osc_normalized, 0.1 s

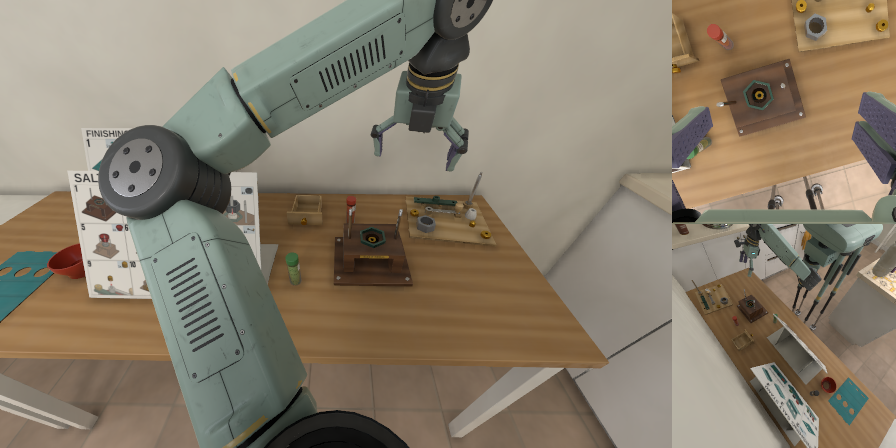R 689 -143 321, 35 -11 -93, -30 -96 0, 120. Base. Camera 241 1 534, 76 1 -65, 1 -100 0

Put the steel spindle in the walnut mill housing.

[0.000, 0.000, 0.000, 0.000, 0.000, 0.000, -1.00, 0.008, -0.120, 0.001]
